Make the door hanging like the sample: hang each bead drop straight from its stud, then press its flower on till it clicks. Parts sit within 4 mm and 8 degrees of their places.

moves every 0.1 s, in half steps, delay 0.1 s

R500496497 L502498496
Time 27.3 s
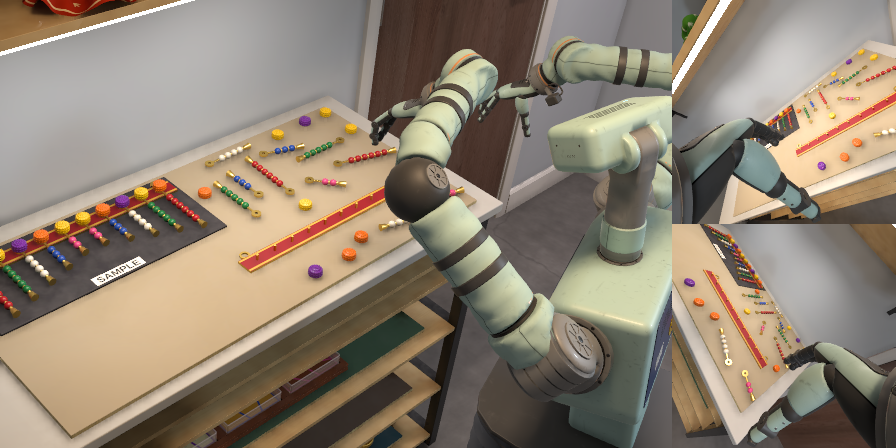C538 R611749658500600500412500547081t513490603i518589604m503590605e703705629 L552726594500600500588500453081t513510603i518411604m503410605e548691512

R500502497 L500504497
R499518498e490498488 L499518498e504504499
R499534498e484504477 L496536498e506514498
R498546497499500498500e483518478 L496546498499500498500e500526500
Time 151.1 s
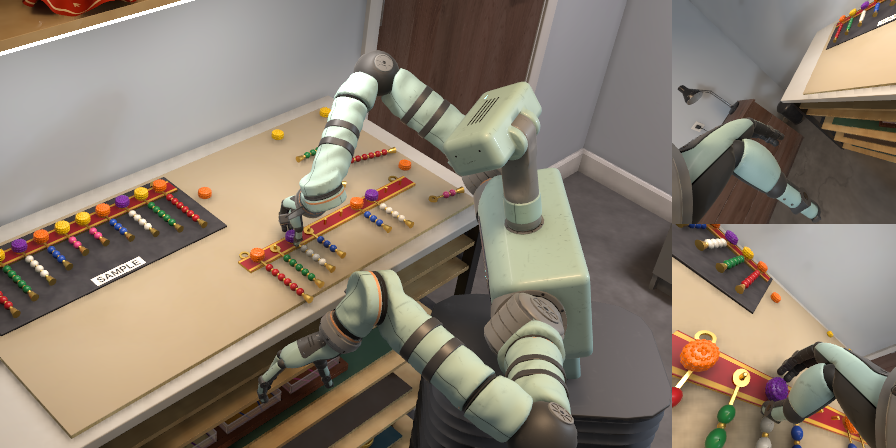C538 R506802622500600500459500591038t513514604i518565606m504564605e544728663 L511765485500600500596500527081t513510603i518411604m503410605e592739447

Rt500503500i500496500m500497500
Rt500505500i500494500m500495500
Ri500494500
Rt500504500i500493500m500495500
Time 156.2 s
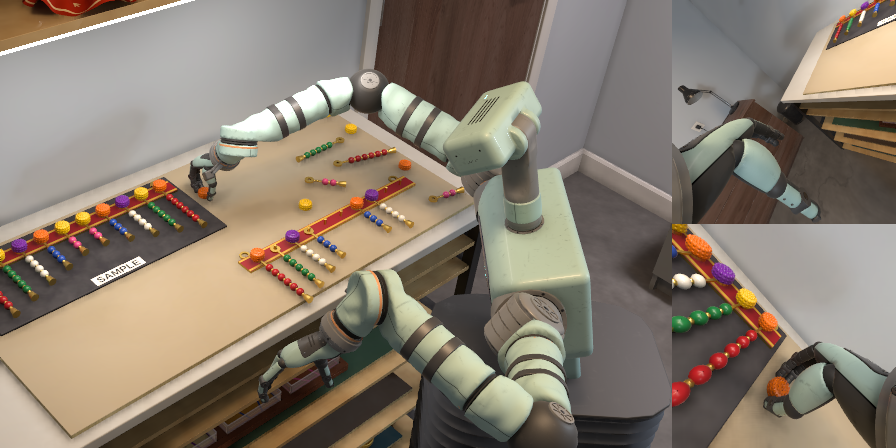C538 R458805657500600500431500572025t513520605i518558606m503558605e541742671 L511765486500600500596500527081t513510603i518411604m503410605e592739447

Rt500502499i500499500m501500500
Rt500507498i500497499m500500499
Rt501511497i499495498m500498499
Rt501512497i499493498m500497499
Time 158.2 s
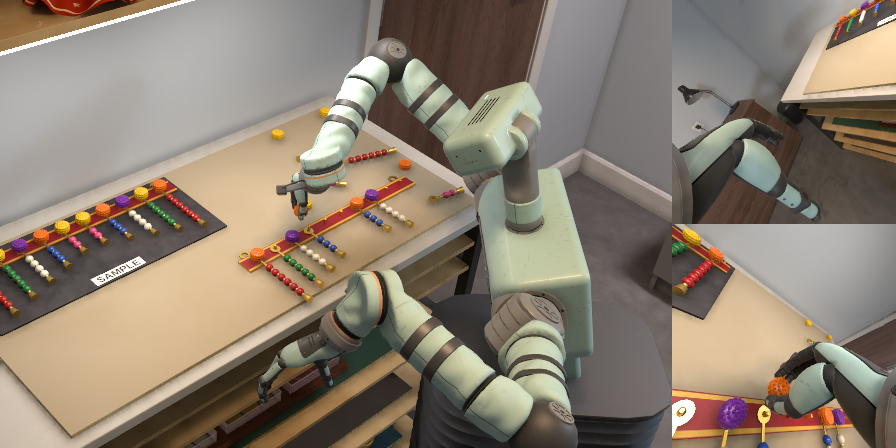C538 R512795632499600501480499598022t512522604i518556605m504558605e549724669 L511765485500600500596500527081t513510603i518411604m503410605e592739447

R522510492499506498500
Rt502510498
hold
hold
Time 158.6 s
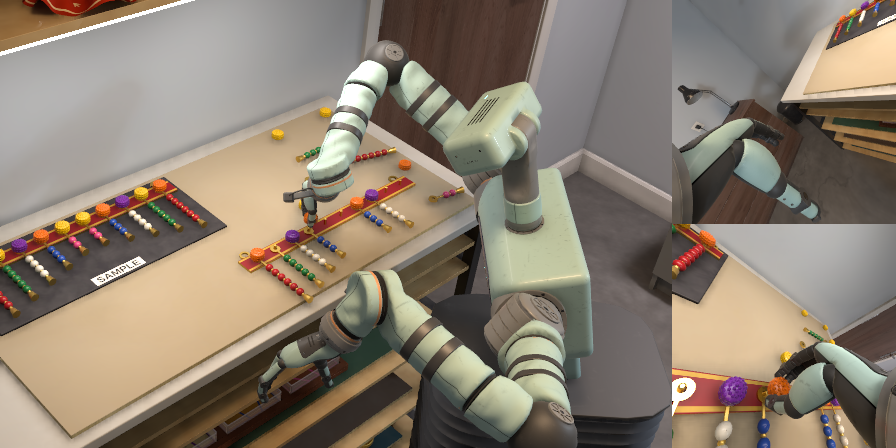C538 R515796631500600500483500599022t513522605i518556605m504558605e549725669 L511765486500600500596500527081t513510603i518411604m503410605e592739447

R502510499
R500520497
R498516501
R498508504500502500500
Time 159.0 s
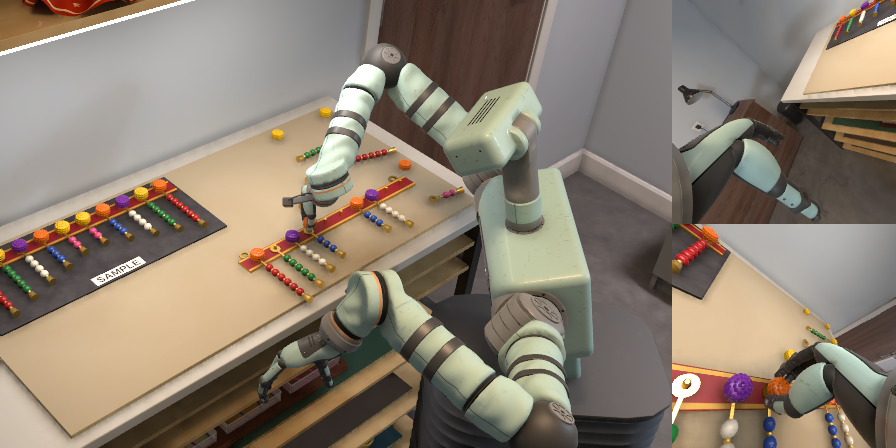C538 R514800630500600500483500599022t513522605i518556605m504557605e547727668 L511765485500600500596500527081t513510603i518411604m503410605e592739447

R504502505
R505500503
R504502502
R502502499
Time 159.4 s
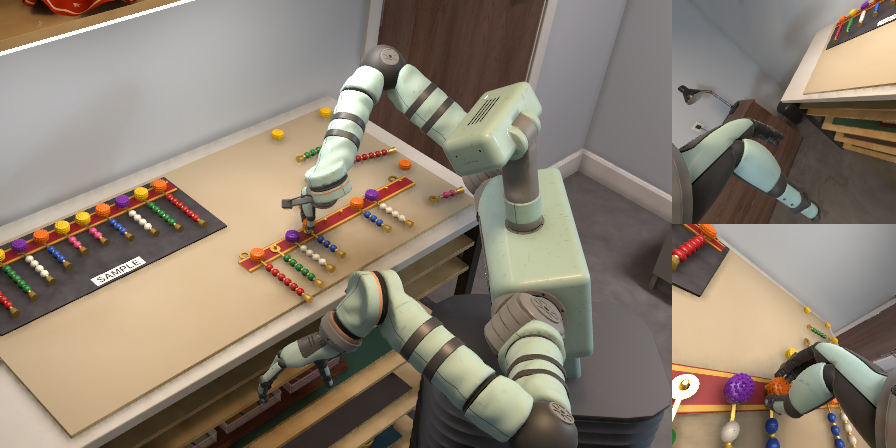C538 R514801631500600500484500599022t513522605i518555605m504557605e547727668 L511765486500600500596500527081t513510603i518411604m503410605e592739447

hold
hold
hold
R501502502t500505499i499497500m500498500
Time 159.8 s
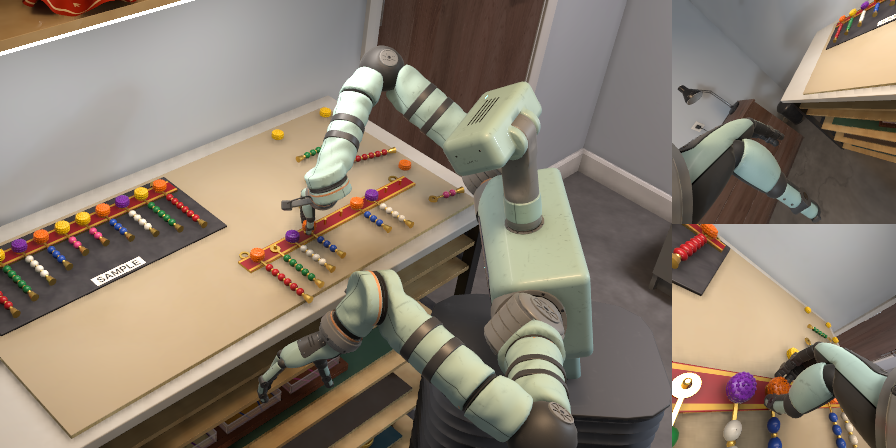C538 R514801630500600500484500599022t513522605i518556605m504557605e547728668 L511765486500600500596500527081t513510603i518411604m503410605e592739447

R501506502t499500500i500499500m500499500
Rt500499500i500501500m500501500
Rt500498500i500501500m500502500
R504496502t501498500i500502500m500503500
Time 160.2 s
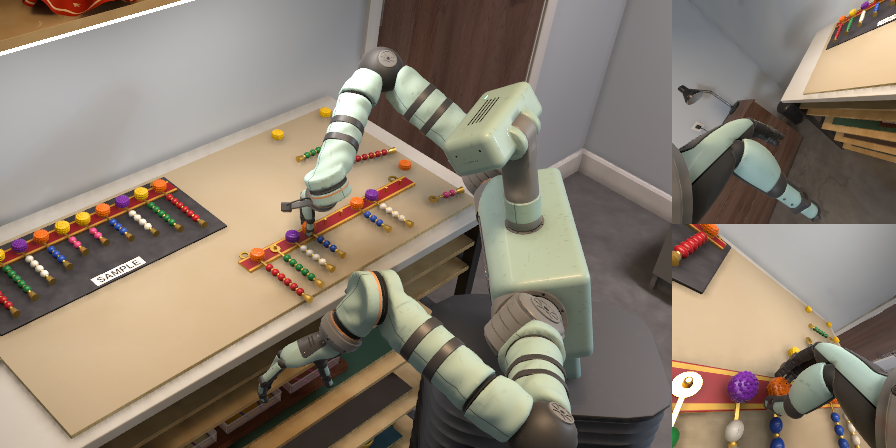C538 R514802631500600500484500599025t513520605i518557605m504559605e546728668 L511765486500600500596500527081t513510603i518411604m503410605e592739447

R503492500t500497500i500503500m500503500
R502478499t500494500i500507500m500505500
R503466495
R507472479
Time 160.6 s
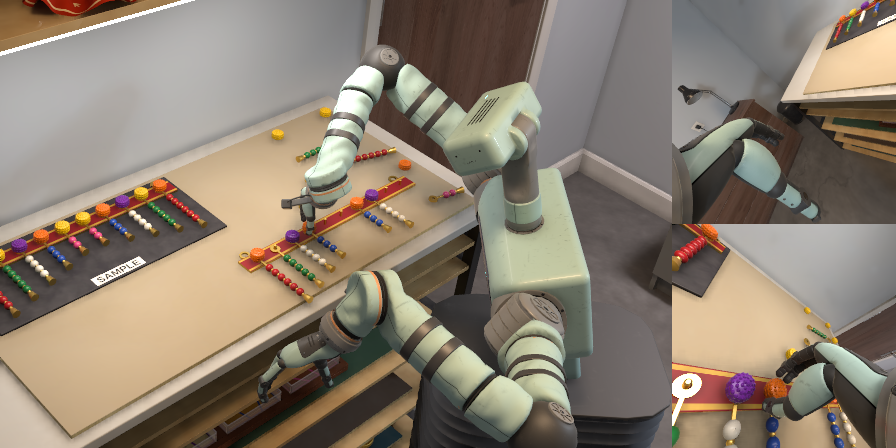C538 R514799630500600500484500599034t513516605i518562606m504563605e547727668 L511765486500600500596500527081t513510603i518411604m503410605e592739447

R508486465i499501500
R507502474
R504512492
R501514502
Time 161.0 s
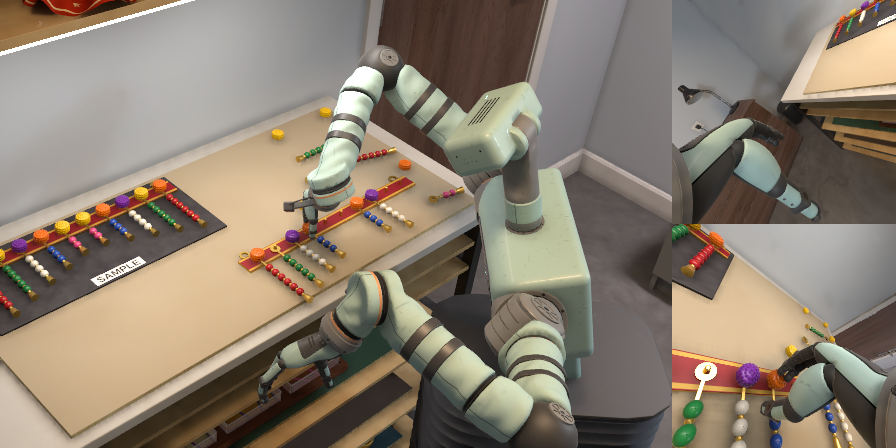C538 R515798624500600500484500599038t513514605i518564605m504565605e545726664 L511765485500600500596500527081t513510603i518411604m503410605e592739447

R502516503
R502520503i500501500
R502524503m500500501
R501524504
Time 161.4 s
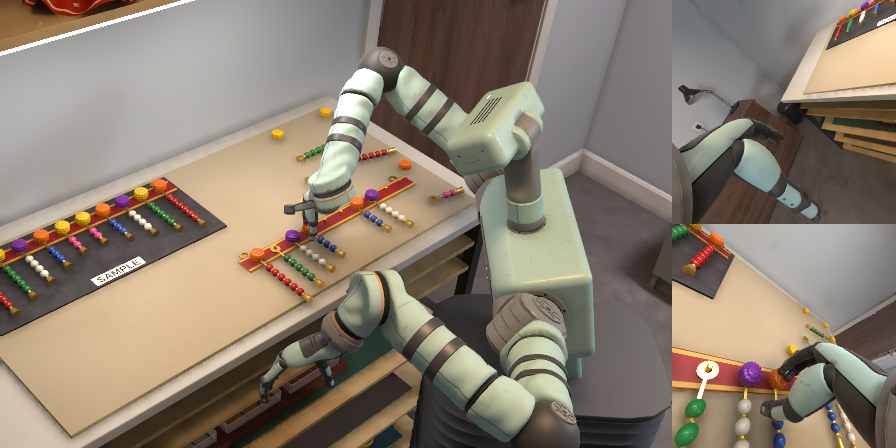C538 R515799624499600502484498599039t513514605i518565605m504565604e545726663 L512765485500600500596500527081t513510603i518411604m503410605e592739447

R501524504
hold
R501520504m499499502
R501504504
R501486507m500499503
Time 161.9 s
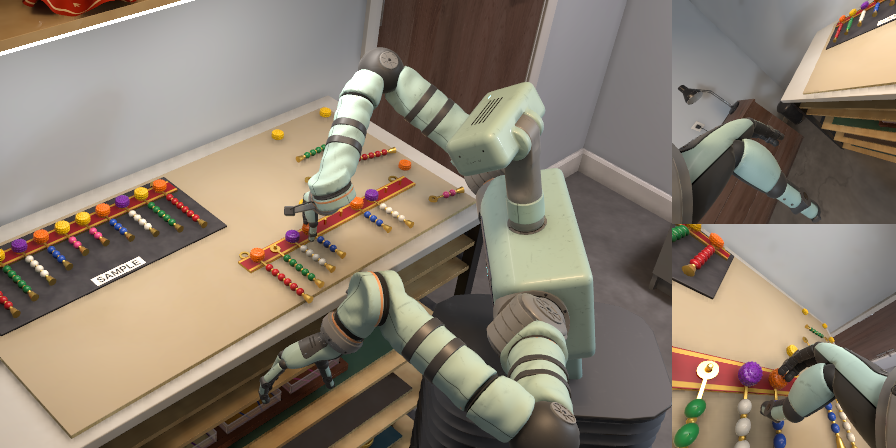C538 R515799624499600503484497599039t513514605i518565605m504565604e544726662 L512765485500600500596500527081t513510603i518411604m503410605e592739448

R498484527i501500501m500500502
R498490542
R501506530m500500499
R503518510
